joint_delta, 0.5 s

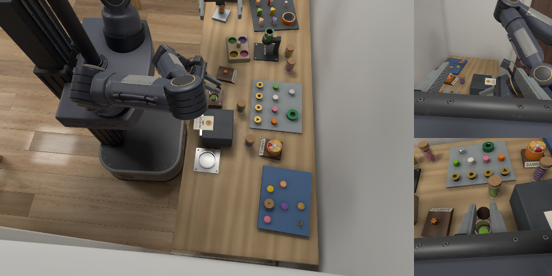R joints 8 65 43 135 44 -91 133, 435 -66 103, 80 -8 -60, -9 -100 0, 22. L joints 12 28 0 109 68 78 41, 436 76 308, 6 -100 -7, -100 -6 -2, 110. Torso joints 534. Base. Camera 447 -652 1033, -4 38 -92, 100 6 -2

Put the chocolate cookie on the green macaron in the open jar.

R475553468507473458542497
